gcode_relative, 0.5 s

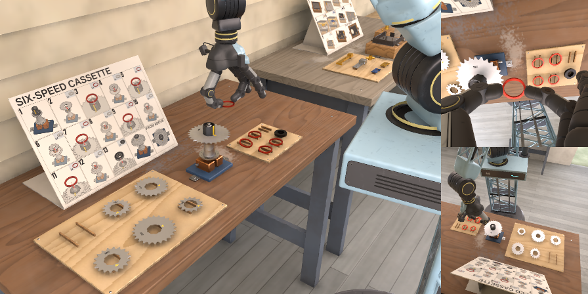R 571 -36 168, -3 1 -100, -32 -95 0, 35, tips 0 -31 158, 30 113 166, 0 27 160, -30 113 166. Camera 19 995 693, 42 -76 -50, -87 -49 0

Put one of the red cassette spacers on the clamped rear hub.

G91 G1 X14.0 Y73.1 Z-17.2 A0.1 B0.5 C9.0 S30.7
